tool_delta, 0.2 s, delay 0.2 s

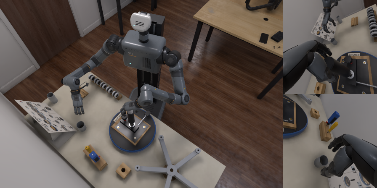R -463 1300 702, -6 100 -4, 19 -3 -98, 69, tips 16 4 123, 27 89 125, 6 90 125, -16 90 121. L -82 1181 612, 0 100 -2, 100 0 -3, 62, tips 17 -7 123, 27 -86 124, 6 -86 125, -16 -86 121. Base. Camera 1516, -1 84 54, 100 1 0

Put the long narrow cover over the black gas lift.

R432436510492475500503t500498500i500501500m500502500r499501500 L487528447501500491499t500500500i500500500m500499500r500500500 B500500499
